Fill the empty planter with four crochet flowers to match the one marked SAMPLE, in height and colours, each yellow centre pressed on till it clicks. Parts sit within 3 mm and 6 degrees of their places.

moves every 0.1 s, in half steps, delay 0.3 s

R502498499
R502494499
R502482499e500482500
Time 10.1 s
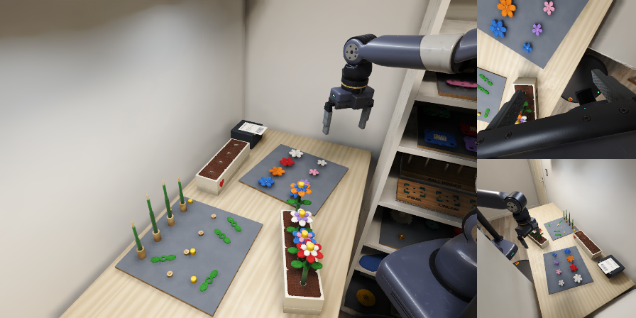C536 R578613441500600499597500524110e622532373

R502466499e500464500
R502454499e500456500
R502446499e501458497
R502450499e502458499
R502456499e500458500
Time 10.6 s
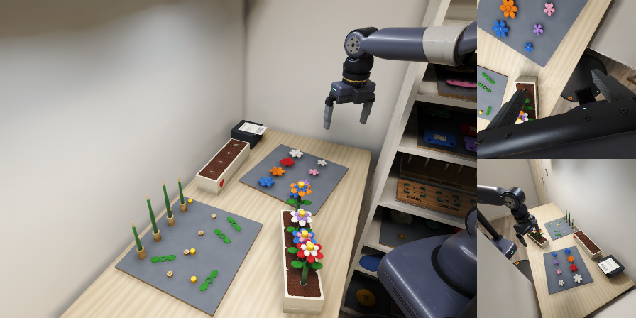C536 R578607441500600499597500524110e622526372

R502458499e500458500
R502458499e500458500
R502464499e500460500
R503472501e497460504
hold
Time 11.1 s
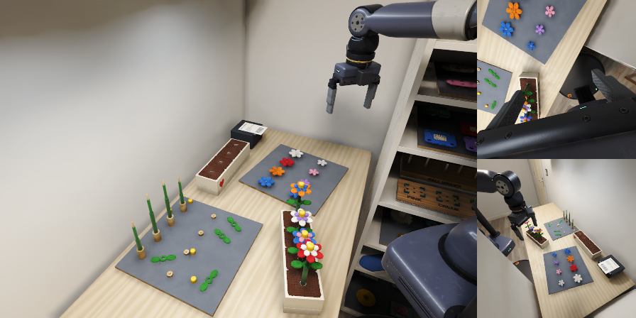C536 R578594441500600499597500524110e622515372

hold
hold
hold
hold
B500500501
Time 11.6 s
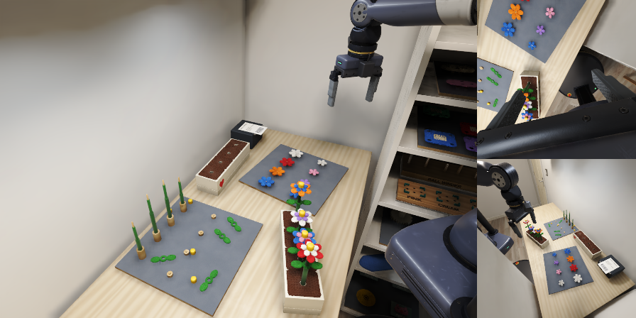C536 R578591441500600499597500524110e622510373

B501500508
B502501521
B504502536
B505503549
B506503560
B507503567
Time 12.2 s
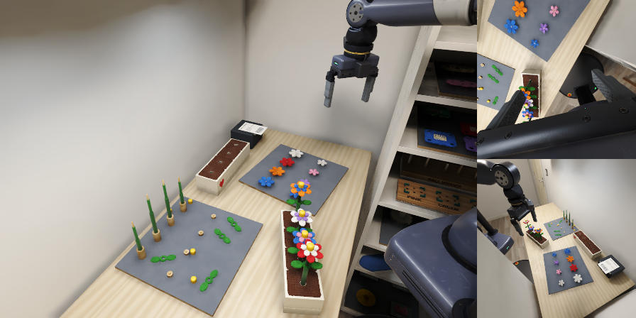C536 R572591438500600499595500530110e619510372

R502498499 B507504571
B507504573
B507504568
B507503563
B505503553
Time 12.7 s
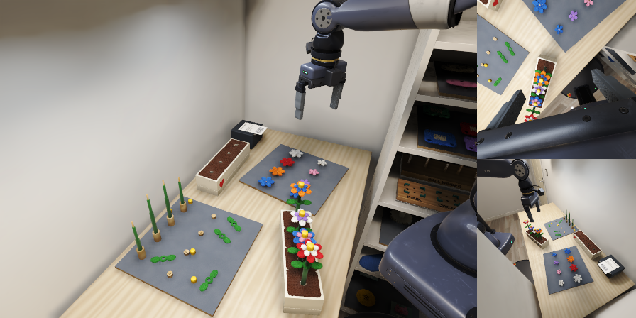C536 R546591421501600499585500552110e608510369

B504502542
B503502528
B501501513
hold
hold
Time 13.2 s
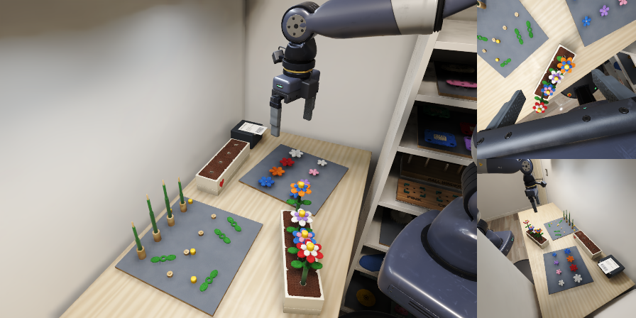C536 R530591405501600499574500567110e601510365

hold
hold
R487496502
R470500502501498502500
R440522501505494506500
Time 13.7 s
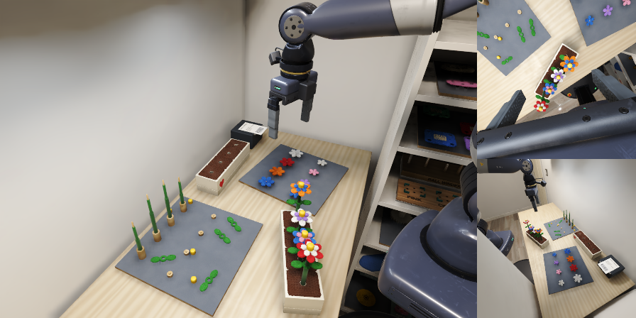C536 R530591404501600499574500567110e601510365

R416546502508490512460
R406564505509488513460
R409568505512488514460
R411570505512488514460
R411570505510488515460
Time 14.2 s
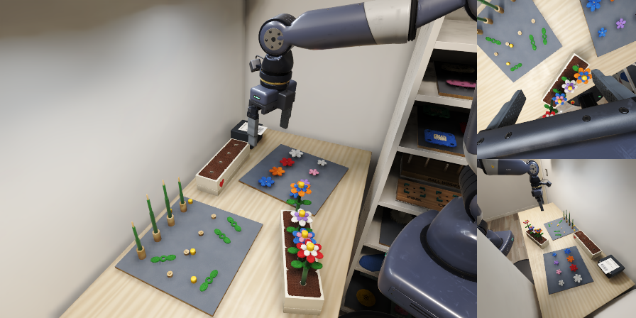C536 R512599405494600504570501572100e589514369

R411572505510488515460
R413570505510488515460
R413570505510488515468
R412572508510488515500
R412570508512488514500
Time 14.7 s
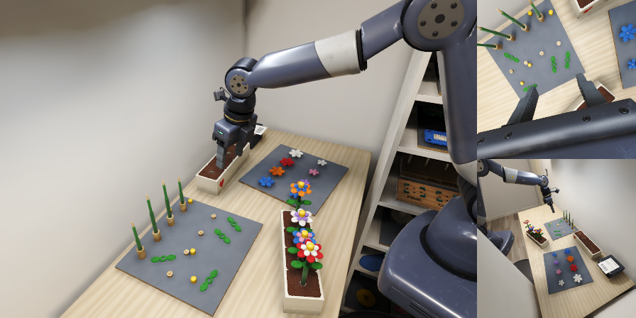C536 R488619406482598512561502579055e571525372

R412570508512486514500
R411568511510486515500
R417564513510488515500
R434548511508492512500
R455528509506494508500
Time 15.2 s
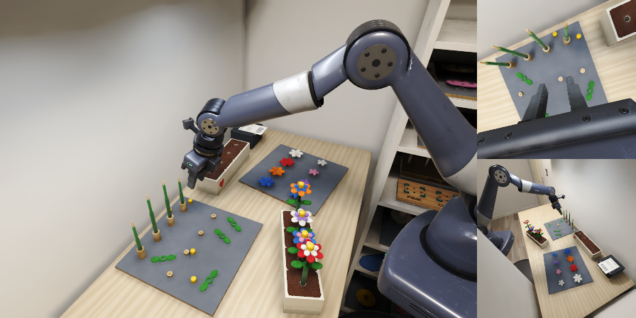C536 R464638408469593518551501586032e553543375

R475510508504496507500
R487504506
hold
hold
hold
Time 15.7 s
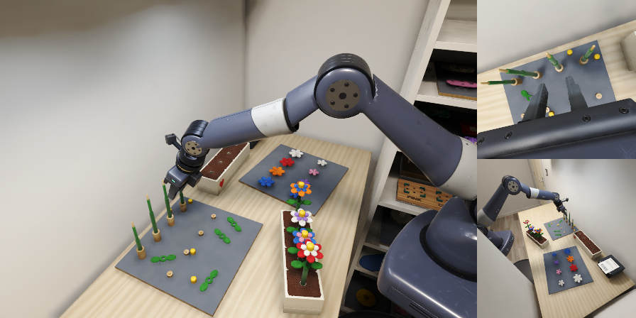C536 R452646411461590520547500588032e546553377

hold
R502498499
R490508507
R469524522
R459528530
R465520524
R477508516
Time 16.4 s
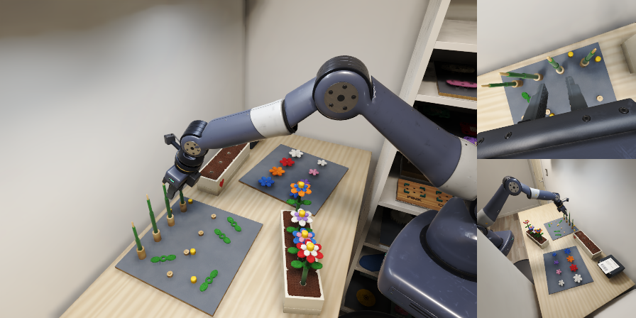C536 R450648412462590520547500588032e544559378

R488500508
R495498503
hold
R503498501
R503498501503500501468
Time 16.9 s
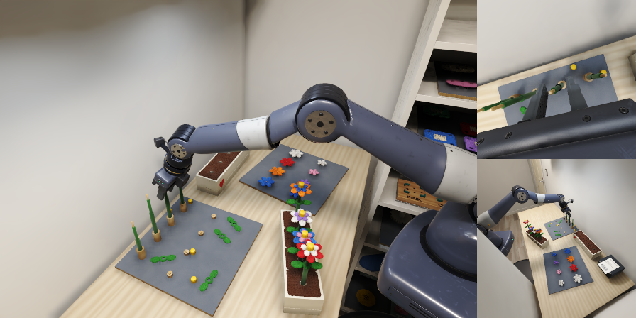C536 R442652417461590520547501588032e540569380

hold
R504498498500500500500
hold
hold
hold
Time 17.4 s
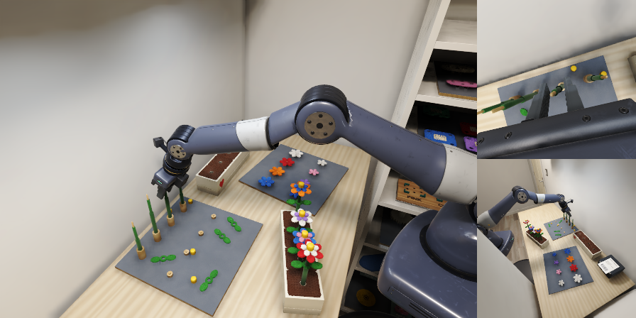C536 R442652417461590521547500588016e540569380

hold
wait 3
R504494500
hold
hold
hold
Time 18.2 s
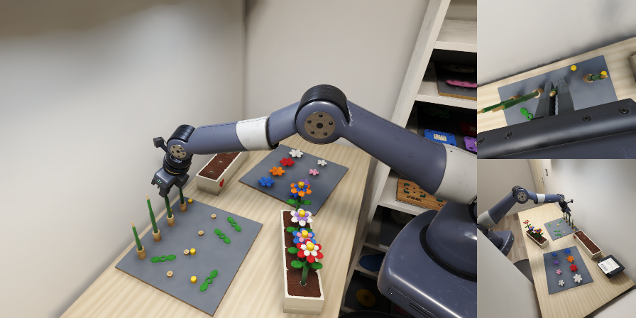C536 R442652417461590521547500588007e540569380

R504478498
R504452498
R504418498
R506402504
R531410522
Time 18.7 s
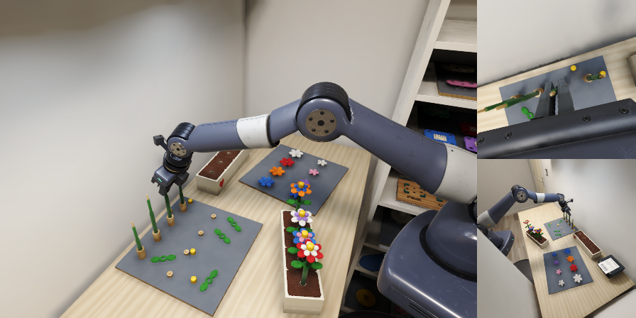C536 R442647417461590521547500588007e541566379

R558434545500498500500
R578460562
R584480570
R587492575499498498500
R587498580
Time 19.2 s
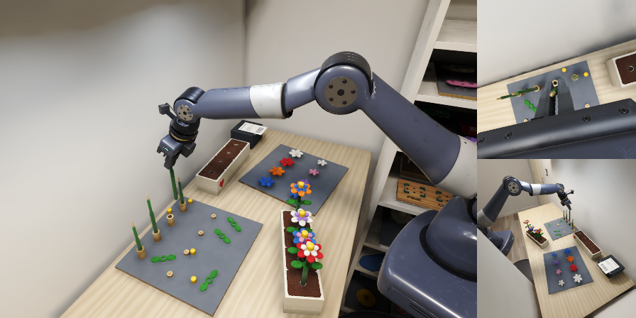C536 R453628425461590520546500589007e551550382

R581504582500498500500
R572508585
R558512594
R539518597502498499500
R510516573
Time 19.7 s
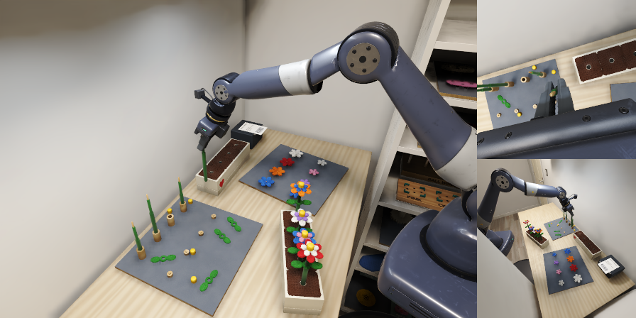C536 R474628447460590519544500590007e562542392

R489512546
R484506521
R487502511
hold
hold
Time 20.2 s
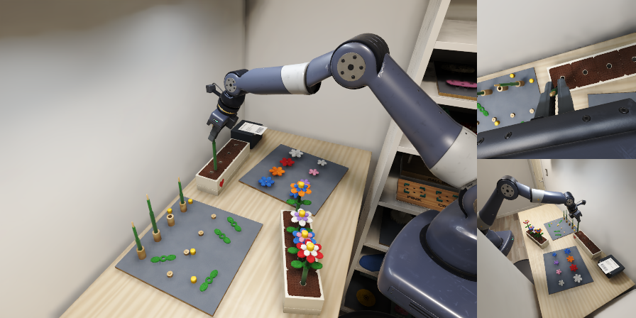C536 R476632464461590519544500590007e561551402

hold
R495504503
R487512506
R489514505
R498510501
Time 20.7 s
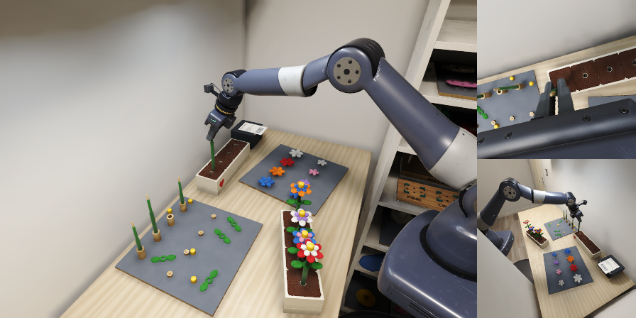C536 R474633464461590519544500590007e560553403

R502510499
R503512501
R503512501
R504508500
R504504498
